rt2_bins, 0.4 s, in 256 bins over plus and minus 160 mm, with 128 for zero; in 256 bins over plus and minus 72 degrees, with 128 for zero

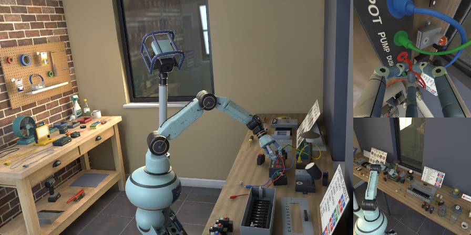R 631 221 114, 56 -38 -74, 61 -42 67, 8, tips 0 -17 147, 9 4 143, -9 4 143. Base. Camera 749 -1683 908, -34 90 -26, 94 33 -10

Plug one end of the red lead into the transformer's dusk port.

0 129 126 121 128 128 128 255 128 128 128 128 128 128 128 128 128 128 128 128
